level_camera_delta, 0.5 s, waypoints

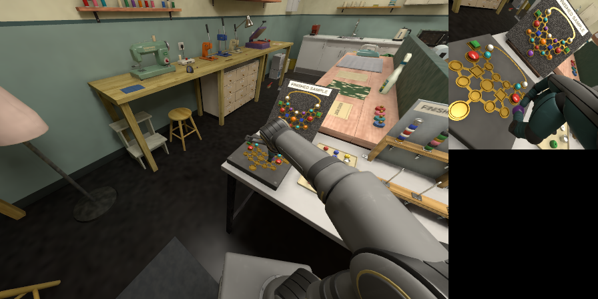R 188 418 404, 0 100 0, 63 0 78, 5, tips 15 26 91, 15 49 93, 5 38 52. Base. Head 8 42. Camera 528, 0 68 74, 100 0 0

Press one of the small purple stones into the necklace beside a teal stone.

R489535597501488500495t501510496i502490495m500500501 B500500500
